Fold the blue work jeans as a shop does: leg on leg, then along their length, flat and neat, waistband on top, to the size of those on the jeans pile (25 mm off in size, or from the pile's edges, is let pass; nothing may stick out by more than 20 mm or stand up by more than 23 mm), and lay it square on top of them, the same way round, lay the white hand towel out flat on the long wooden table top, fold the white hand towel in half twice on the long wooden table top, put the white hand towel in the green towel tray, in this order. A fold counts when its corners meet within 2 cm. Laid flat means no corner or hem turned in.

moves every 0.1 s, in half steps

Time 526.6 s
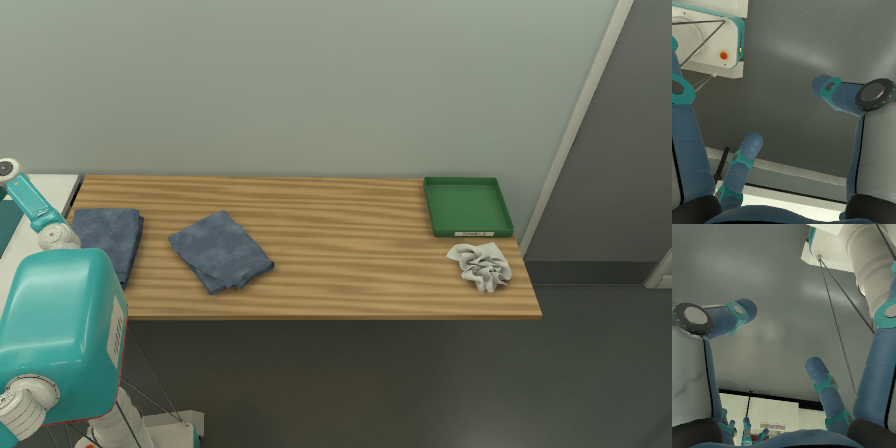C545 R221868510505594466589480459056t500465623i592500612m500534623r408500612e248801593 L224868410500600500459500409055t500535623i592500612m500466623r404500608e264825350

hold
hold
hold
hold
hold
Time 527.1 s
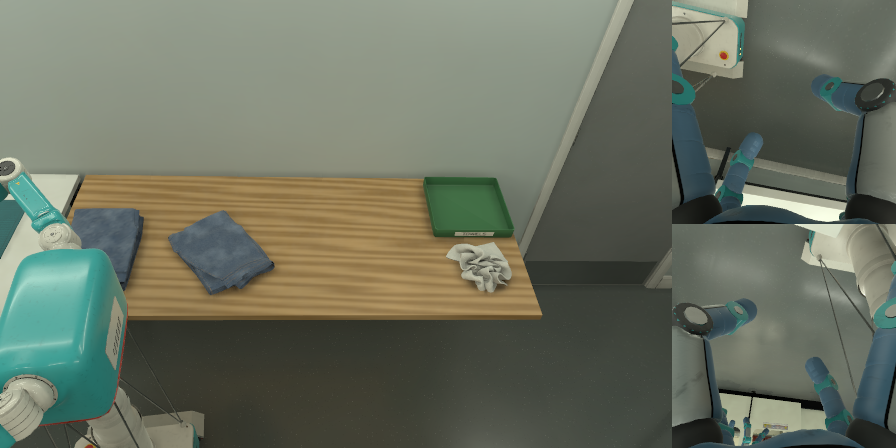C545 R221868511505594466589480458056t500465623i592500612m500534623r408500612e250801594 L223868411500600500458500409055t500535623i592500612m500466623r404500608e262825351

hold
hold
hold
B500500500
B500500498
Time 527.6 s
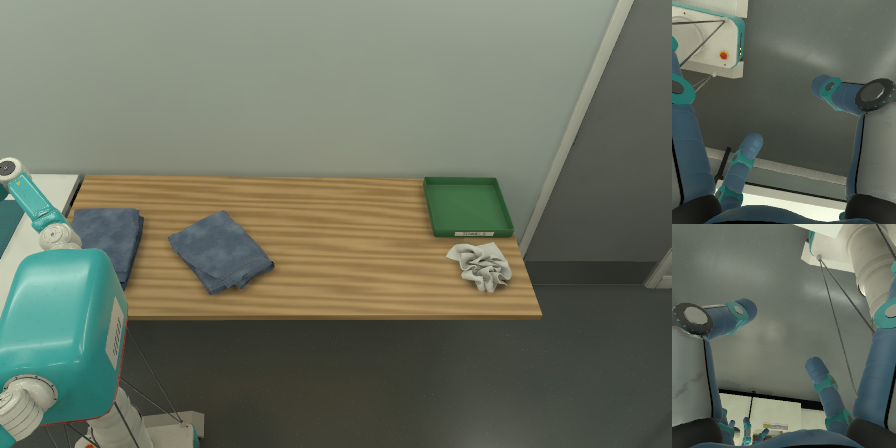C545 R221868511505594466589480458056t500465623i592500612m500534623r408500612e250802594 L223868411500600500458500409055t500535623i592500612m500466623r404500608e262825351

B500500494
B500500489
B500500483
B500499478
B500498473
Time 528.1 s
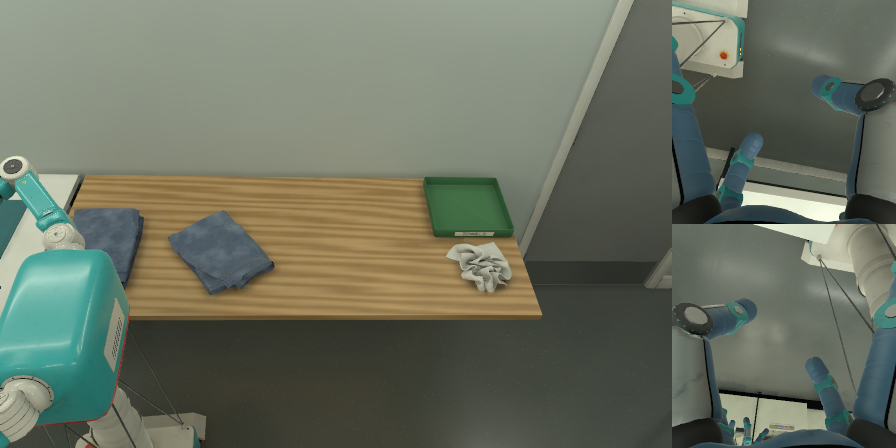C545 R223868515504594466587480455056t500465623i592500612m500534623r408500612e256801596 L221868414500600500454500411055t500535623i592500612m500466623r404500608e257825353

R502498502 L500498502 B500497468
B500496464
B501495460
B501494454
B500493450
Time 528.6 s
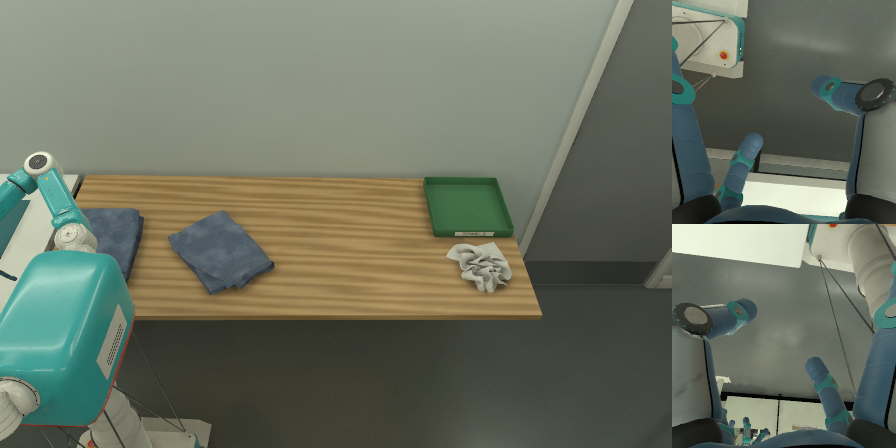C545 R231868528498594466579480442056t500465623i592500612m500534623r408500612e274801603 L214868428500600500441500419055t500535623i592500612m500466623r404500608e240825362

B500491446
B500489442
R500498502 L500498502 B500487439
L500498502 B501485435
B501483432
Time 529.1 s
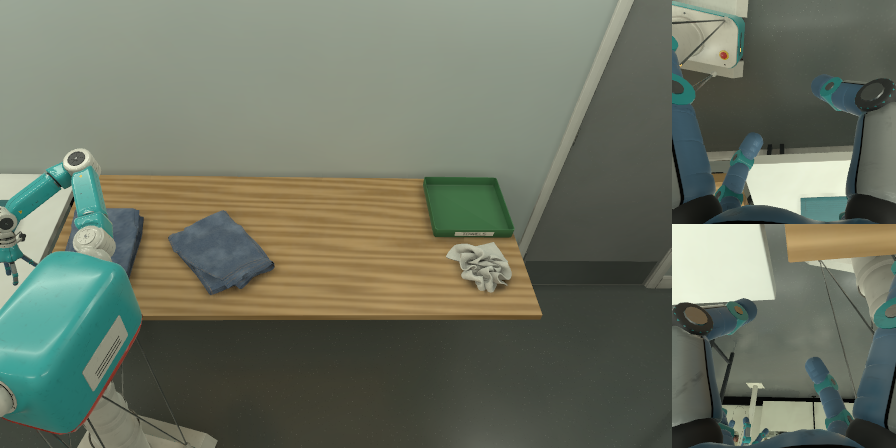C545 R246868544491594467564480426056t500465623i592500612m500534623r408500612e305801608 L207868452500600500425500434055t500535623i592500612m500466623r404500608e218825381

B502480432
B502478426
R502498502 B503476423
L500498502 B504474423
B505471422
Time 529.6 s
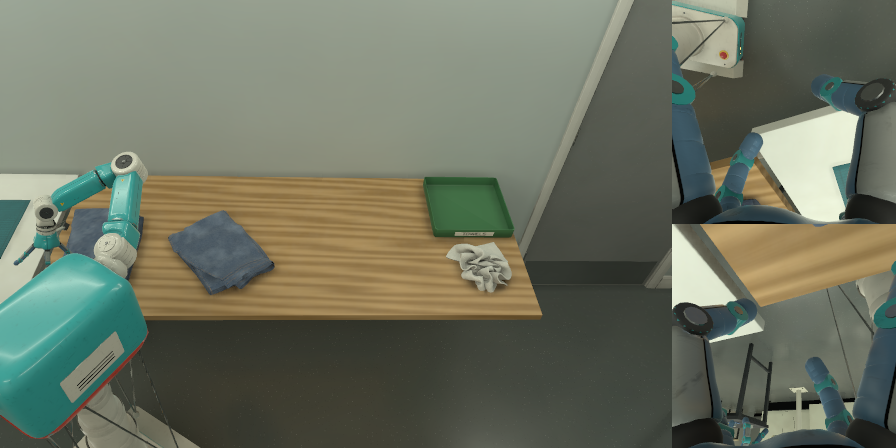C545 R271868561481594471540480410056t500465623i592500612m500534623r408500612e346801605 L206868484500600500409500459055t500535623i592500612m500466623r404500608e195825414

B505469431
B504466431
B504464428
B504461432
B504458433
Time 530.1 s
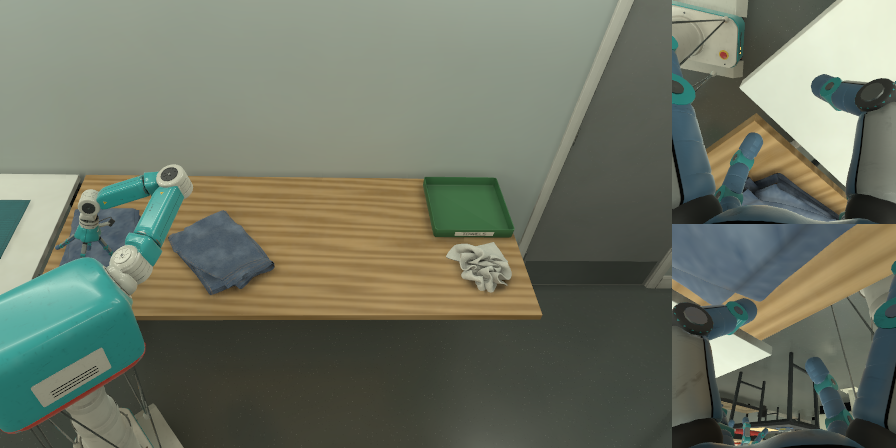C545 R296868571474594478512480403056t500465623i592500612m500534623r408500612e384801589 L212868516500600500401500487055t500535623i592500612m500466623r404500608e181825456

B503456435
B503453436
B503449437
R500498502 B503447437
B502444438
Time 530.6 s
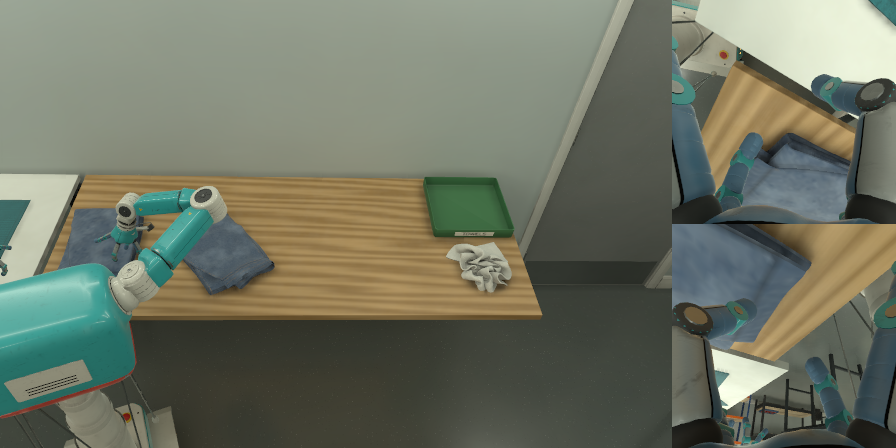C545 R328868573468594488478480404056t500465623i592500612m500534623r408500612e414801563 L230868551500600500402500522055t500535623i592500612m500466623r404500608e180825500

B501442441
B501439443
B501436446
B500434448
B499431450
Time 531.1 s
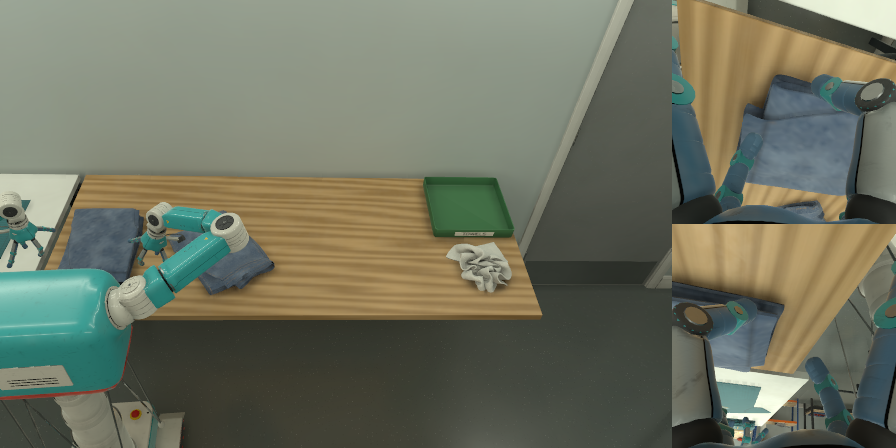C545 R354868568466594498452480415056t500465623i592500612m500534623r408500612e434801534 L253868574500600500413500549055t500535623i592500612m500466623r404500608e191825540

L502496498 B499428454
B499426457
L500498500 B499423461
B500421465
B502419471
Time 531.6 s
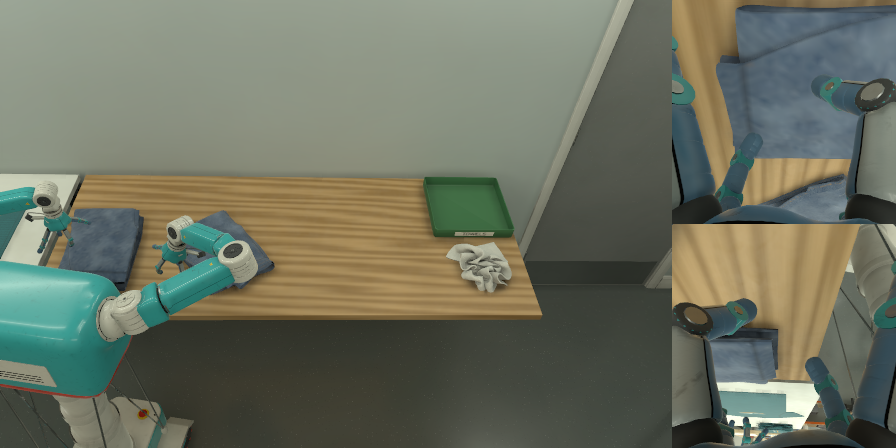C545 R372868558466594505434480428056t500465623i592500612m500534623r408500612e442801507 L276868587500600500426500567055t500535623i592500612m500466623r404500608e207825568

R500498500 B503417470
B503417456
B505416450
B510414477
B509413490
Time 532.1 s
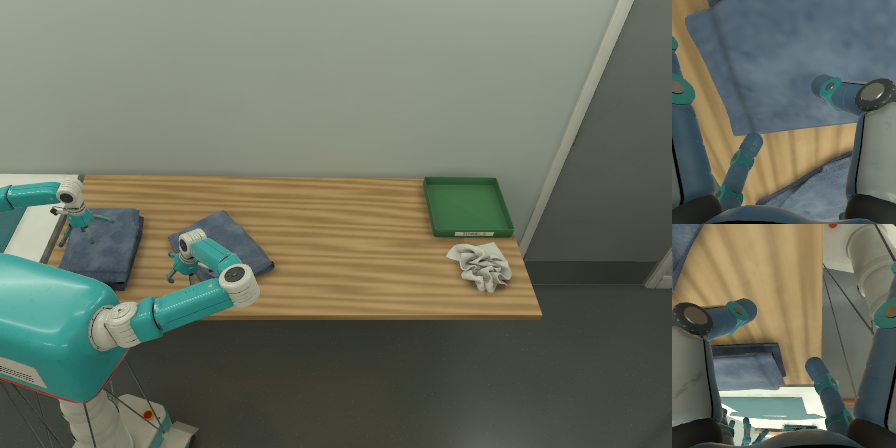C545 R385868549467594511423480439056t500465623i592500612m500534623r408500612e445801487 L294868592499600500438500578055t500535623i592500612m500466623r404500608e222825584

B508413497
L497494492 B507411504
B505411509
R496498500 B504410512
hold
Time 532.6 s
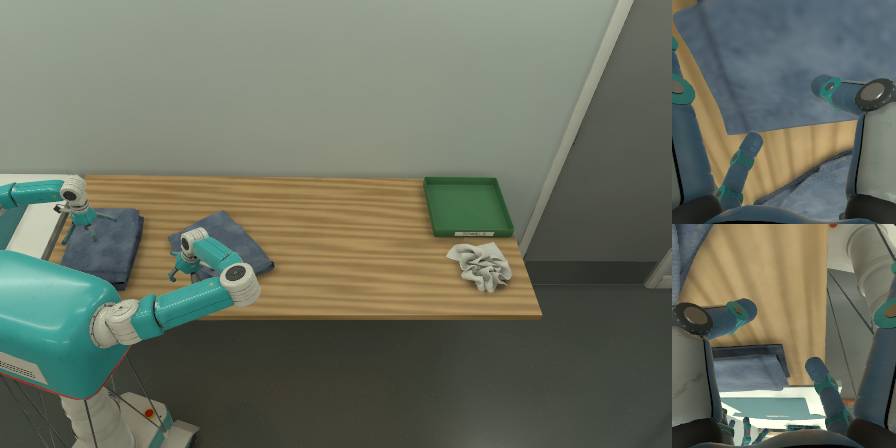C545 R383868551467594510424480438056t500465623i592500612m500534623r408500612e445802490 L292868593500600500436500577055t500535623i592500612m500466623r404500608e221825584

L502496496
R506498495
R504498498
hold
hold
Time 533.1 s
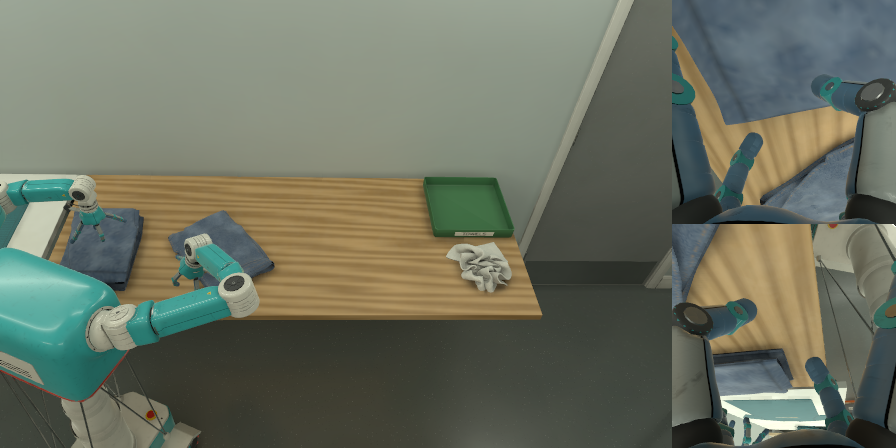C545 R389868546468594513419480444056t500465623i592500612m500534623r408500612e445802480 L301868595500600500443500582055t500535623i592500612m500466623r404500608e230825591

R496496496
hold
hold
R506498499
R500498498 B501499508
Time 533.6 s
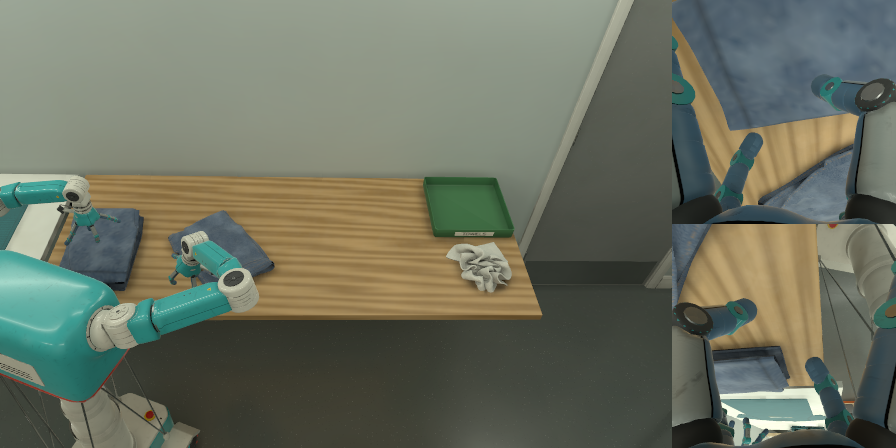C545 R388868545468594512420480443056t500465623i592500612m500534623r408500612e445802480 L299868593500600500442500581055t500535623i592500612m500466623r404500608e228825589

B502497525
B505498498
L493492493 B515498468
R510502503 L508500503 B515498458
B514498456
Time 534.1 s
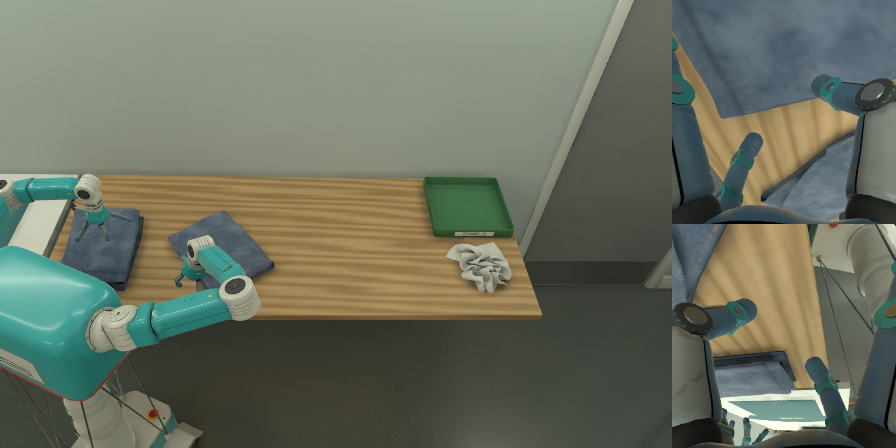C545 R394869544469594514417480448056t500465623i592500612m500534623r408500612e446802475 L308868597500600500447500585055t500535623i592500612m500466623r404500608e236825597

B511497467
B505495489
R498498498 L498496498
hold
R498496498
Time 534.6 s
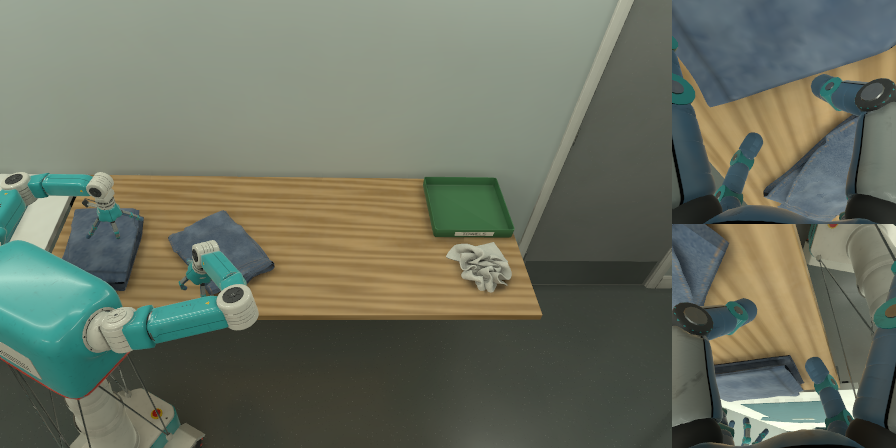C545 R397868540470594516414480453056t500465623i592500612m500534623r408500612e446802469 L314868599500600500452500588055t500535623i592500612m500466623r404500608e243825603

hold
hold
hold
R500496500 L502496500500504500500 B500500500
R501496506500498498500 L509496505500510500500
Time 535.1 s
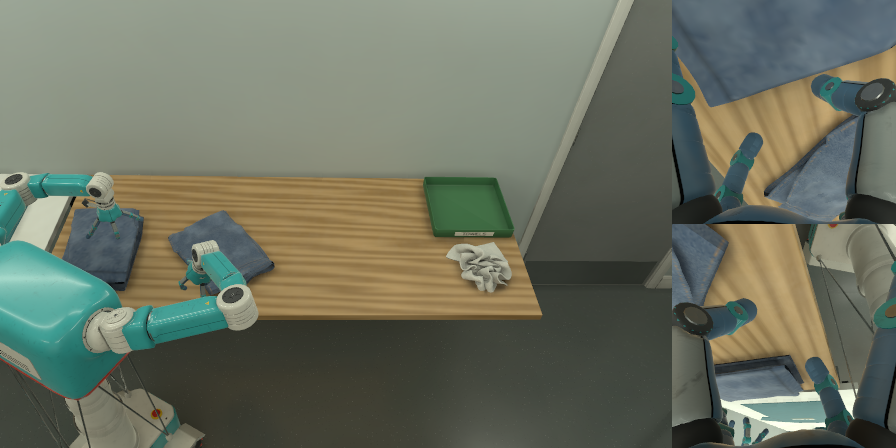C545 R397868540470594516414480453056t500465623i592500612m500534623r408500612e446802469 L314868599500600500453500588055t500535623i592500612m500466623r404500608e243825603

R501496510497498494500 L513496509500516500500
R502496516497498494500 L520496516500522500500
R502496520497496492500 L526496521500530500500
R502494522497494492500 L530494521500534500500
R502494524497494490500 L530494521500536500500
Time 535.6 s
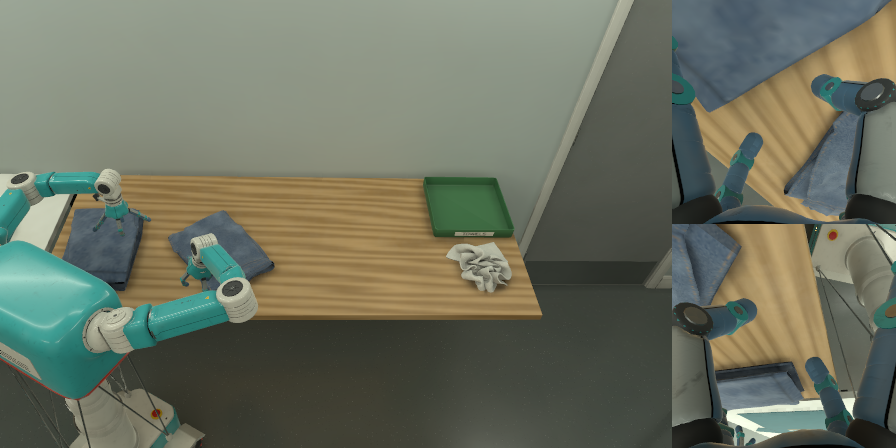C545 R397868545475596513415484450056t500465623i592500612m500534623r408500612e445801476 L321867603499600500474500597055t500535623i592500612m500466623r404500608e249824603

R502496524497496490500 L531496523500538500500
R502496524497496490500 L533496523500538498500
R502494522497494490500 L533494523502536498500
R502494524497494490500 L531494523502536500500
R502496524497496492500 L531496523500536500500
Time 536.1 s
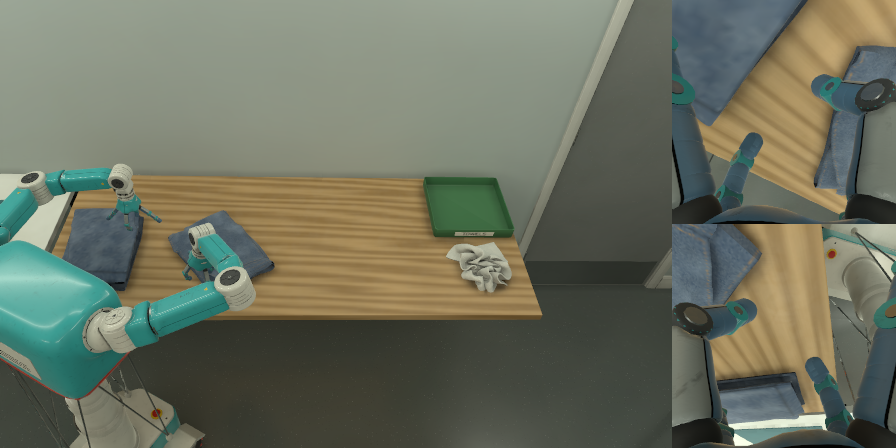C545 R399867552483598509416490447056t500465623i592500612m500534623r408500612e442801485 L330867610500600500509500600055t500535623i592500612m500466623r404500608e258823602

R502496524495496490500 L531494525500538500500
R502494524497496490500 L531494523500538500500
R502494524497494490500 L531494523500536498500
R502494522497494490500 L533496523500536498500
R502494524497496492500 L533496523502536500500
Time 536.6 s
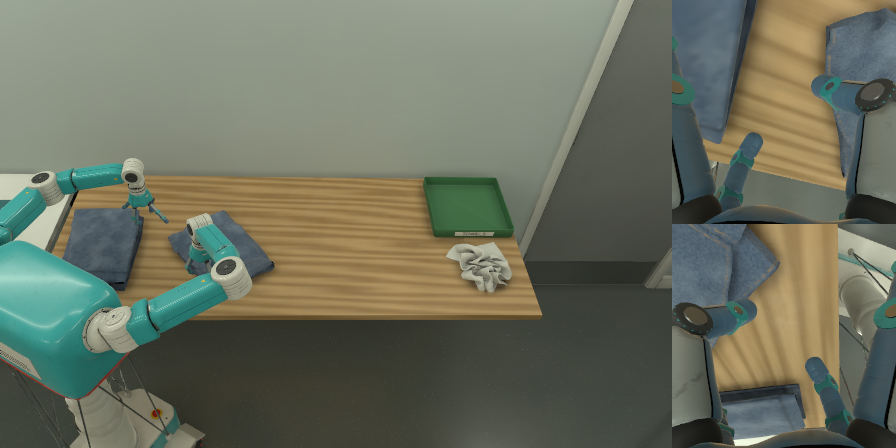C545 R400866559491599504418495443056t500465623i592500612m500534623r408500612e439800493 L338866617500600499542501591055t500535623i592500612m500466623r404500608e269821600

R502494524497496492500 L533494523502536500500
R502494522497496490500 L530494521500536500500
R502494520497496490500 L526494519500534500500
R502496518497496492500 L522496518500528498500
R501496514497496494500 L520496514502522498500
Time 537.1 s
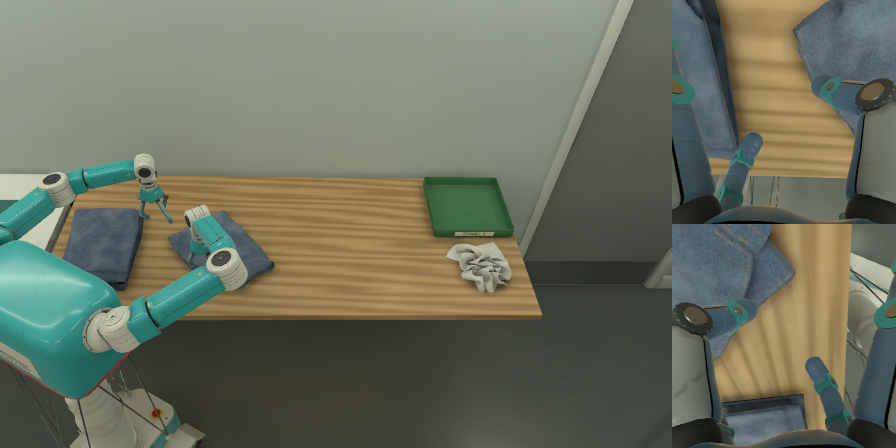C545 R401866565498600501420499441056t500465623i592500612m500534623r408500612e435800501 L346866623500600499568501573055t500535623i592500612m500466623r404500608e279818597

R501496508 L513496509502516500500
R500496504500498498500 L508496503500510500500
L504496502500506500500
R498498500
hold
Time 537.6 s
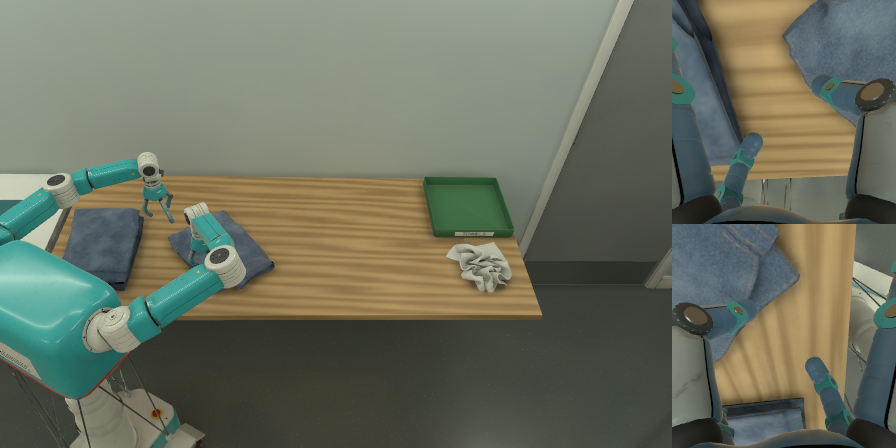C545 R401866566500600500421500439056t500465623i592500612m500534623r408500612e434800502 L349866625500600500574500567055t500535623i592500612m500466623r404500608e283818595

hold
R500498498 L498498498
R500506498e502512500 L498506498e498508502
R500520498e504536502 L498520498e498520502
R500536498e506554501 L500536498e498530504
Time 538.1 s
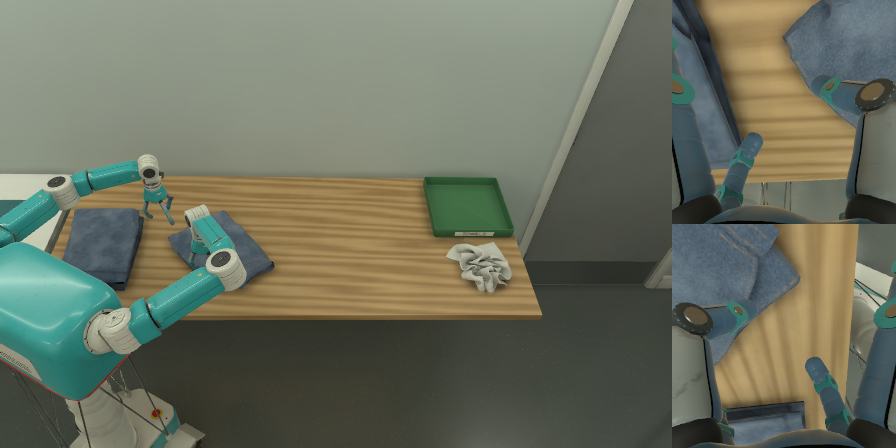C545 R401869566500600500421500439056t500465623i592500612m500534623r408500612e434803502 L349869625500600500574500567055t500535623i592500612m500466623r404500608e283820595

R498548500e506566503 L500548498e499538506
R498550498e506568503 L500550498e496542504
R498536498e504552502 L500536498e498536504
R500532498e504548502 L498532500e499532506
R500540498e504556502 L498538498e497540506
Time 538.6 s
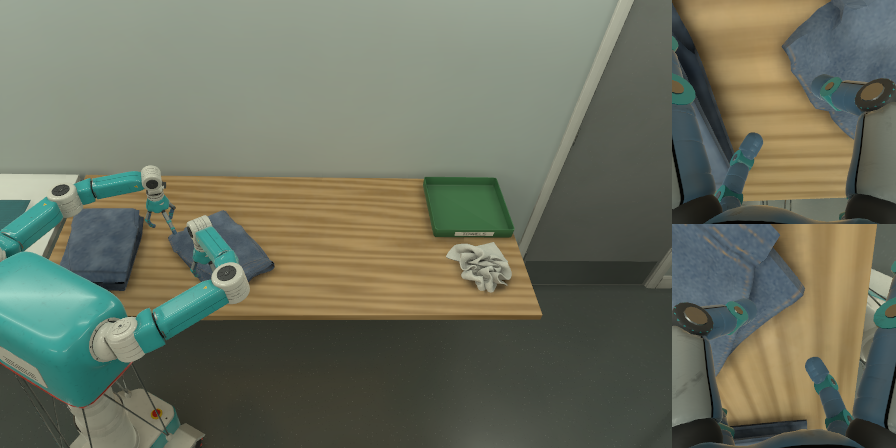C545 R401882566500600500421500439056t500465623i592500612m500534623r408500612e436819503 L348882625500600500574500567055t500535623i592500612m500466623r404500608e282830596

R500544498e506562503 L500542498e497544506
R500540500e504560504 L500540498e499540506
R498532498e504554504 L500532498e497532506
R498520498e504548502 L500520498e497528506
Re506532503 Le498514502
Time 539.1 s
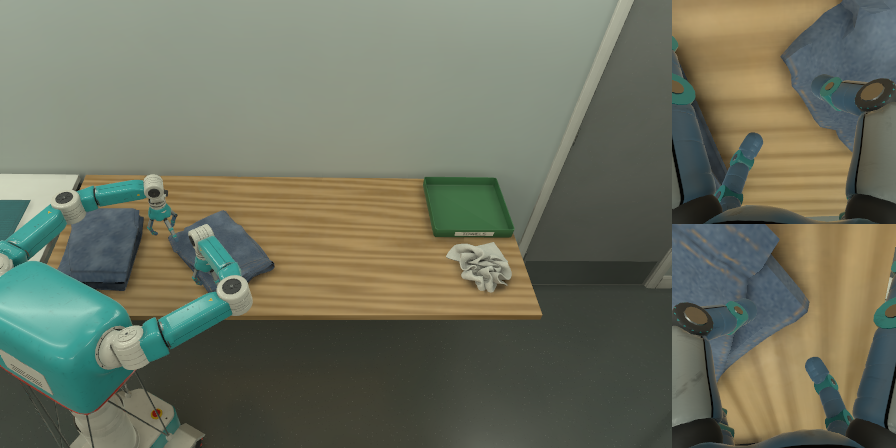C545 R401891566500600500421500439056t500465623i592500612m500534623r408500612e437834503 L349891625500600500574500567055t500535623i592500612m500466623r404500608e281839598

hold
L498492498
hold
hold
B500500498
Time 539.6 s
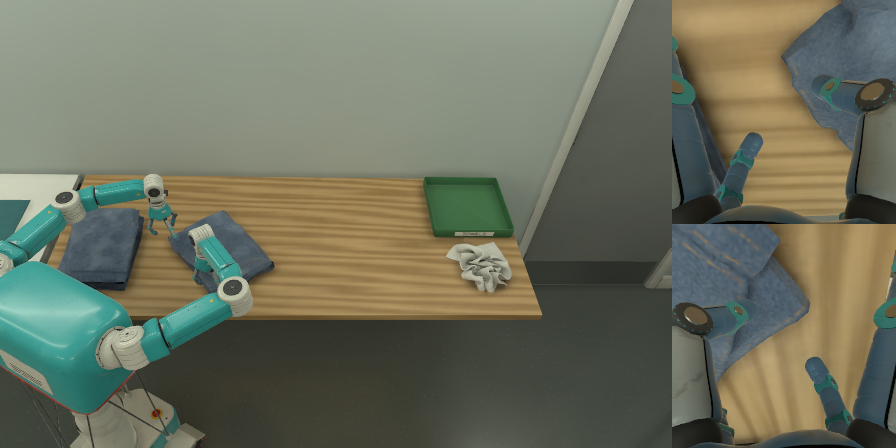C545 R401891567500600500421500439056t500465623i592500612m500534623r408500612e437835503 L349891625500600500574500567055t500535623i592500612m500466623r404500608e281839598

B502500488
B506500472
R502498498 L504498498 B508499462
B506498466
B504496482
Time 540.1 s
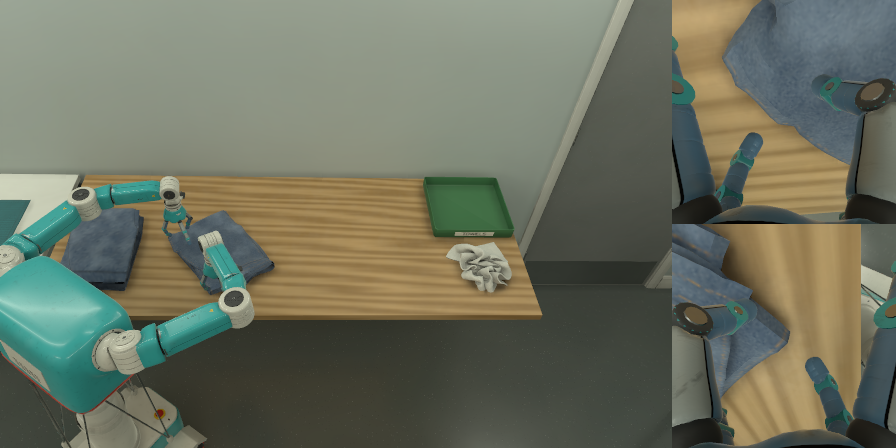C545 R410891559500600500415500448056t500465623i592500612m500534623r408500612e439835493 L364891622500600499581501559055t500535623i592500612m500466623r404500608e293839603

R494494497 L494496499
R496496498
L498498498
hold
hold
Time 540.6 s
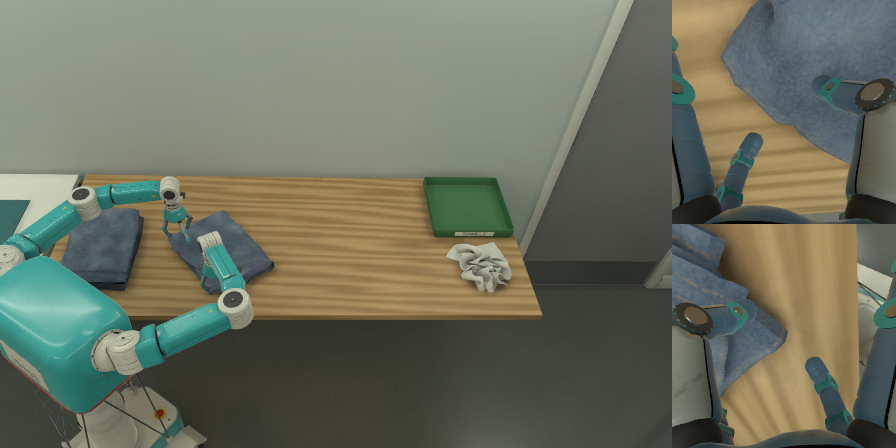C545 R409891559500600500415500448056t500465623i592500612m500534623r408500612e439835492 L363891622500600500581500559055t500535623i592500612m500466623r404500608e294839603

hold
R498498504 L496498504t500499500 B500500500
R499498510r497500497 L495498511502498500500
R498498516 L490500517502496498500
R499502524 L489504525502496498500
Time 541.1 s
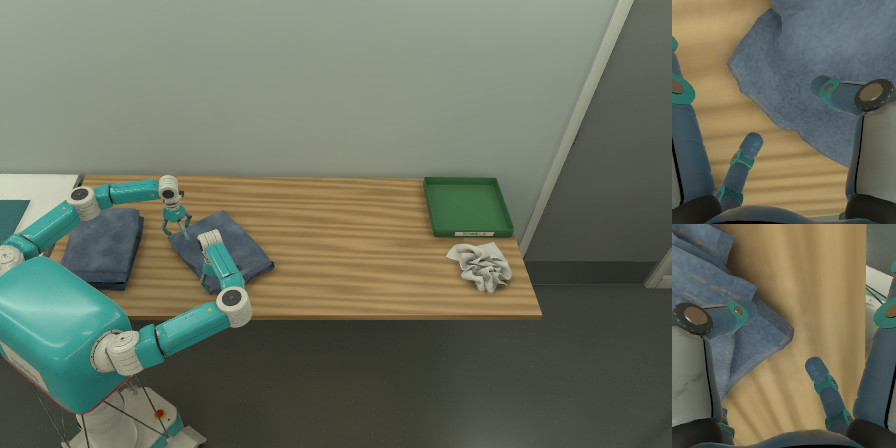C545 R409891562500600500415500448056t500465623i592500612m500534623r408500612e438836494 L362891625501600500580499560055t500534623i592500612m500466623r404500608e293840603

R497506528 L485510532502494498500
R497508530500498500500 L485512532504492496500
R497510526 L487514530504492496500
R498514522 L488516523504494496500
R499516514 L492516515504494498500
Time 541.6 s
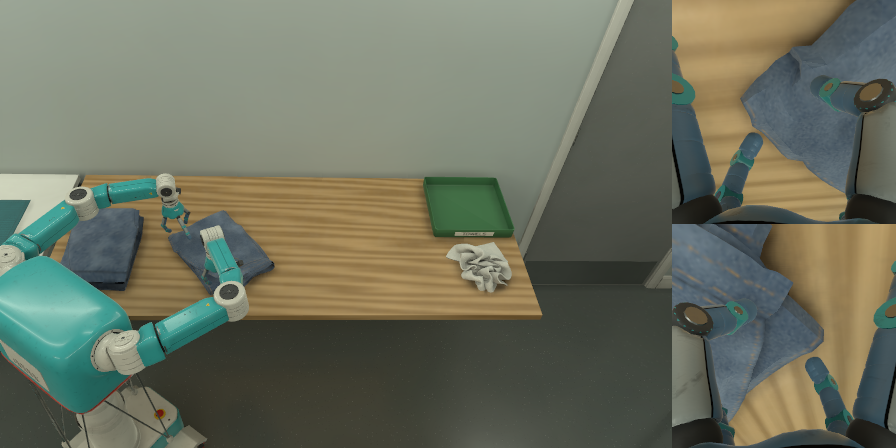C545 R409894569499600500415499447056t500465623i592500612m500534623r408500612e435838501 L359895633504600503576495565054t500534623i592500612m500466623r404500608e290842605

R499516508502498498500 L493518509504494498500
R498518502 L496520504
R498520500500500500500 L498522500502498498500
R498518498 L500520498
R500516498 L500516498
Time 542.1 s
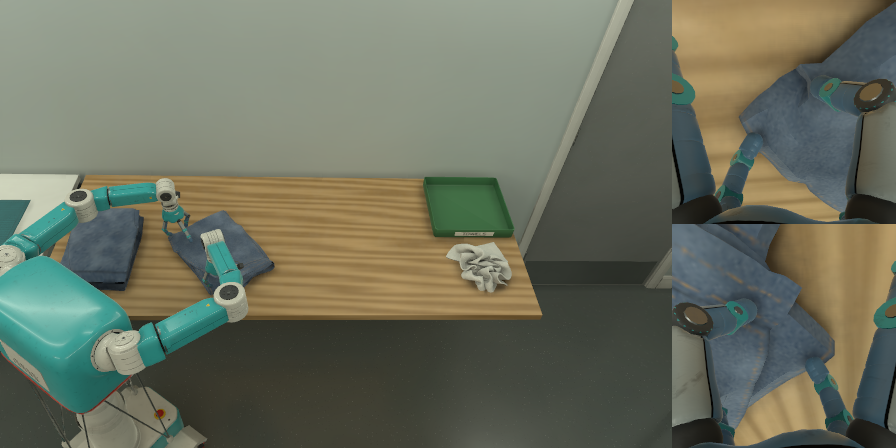C545 R409900570500600500415500447056t500465623i592500612m500534623r408500612e434841502 L359901634505600505574493567054t500534623i592500612m500466623r404500608e288845606

R500512498 L500510498
R500508498 L500506498
L500502498
hold
Rt500501500
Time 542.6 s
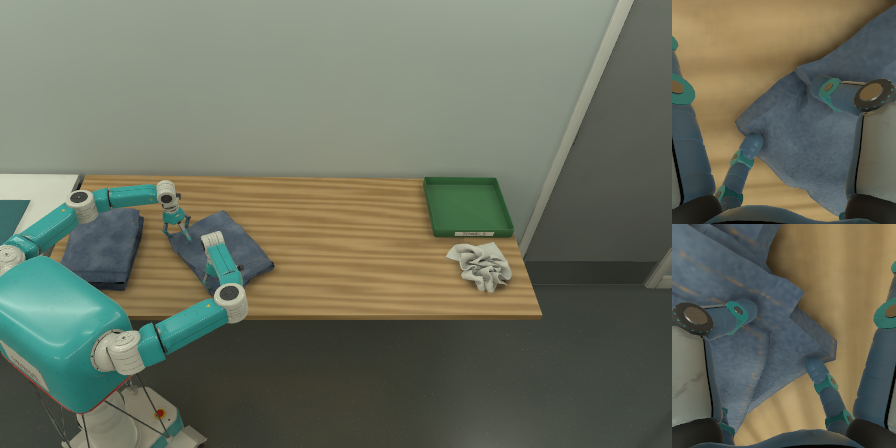C545 R409902570500600500416500447056t500465623i592500612m500534623r408500612e434842502 L359903634505600505574493567054t500534623i592500612m500466623r404500608e288846606

hold
L498498500
R498502498 L498500500
L500504500
R498504498 L500506498
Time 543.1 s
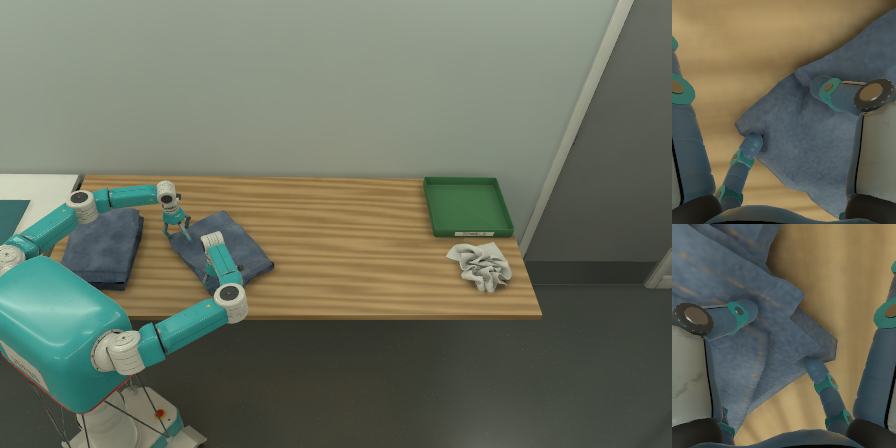C545 R409902570500600500415500447055t500466623i592500612m500534623r408500612e434842502 L359904634505600505574493567054t500534623i592500612m500466623r404500608e289847606

R500504498t500500501 L500506498
L500506500
R500504498 L500506500
L500506500
R500506498
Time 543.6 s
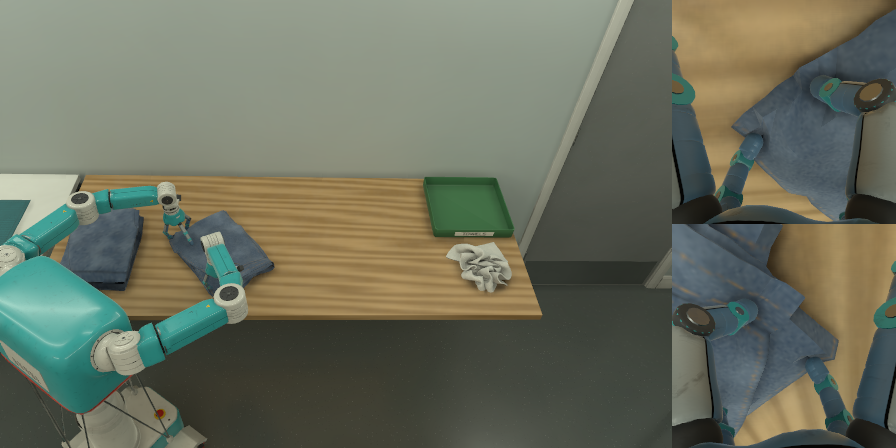C545 R409903570500600500416501446055t500466624i592500612m500534623r408500612e434842502 L359905634505600505574493567054t500534623i592500612m500466623r404500608e289847605

L498506500
R500506498
hold
L500506500
R500508498t500500499
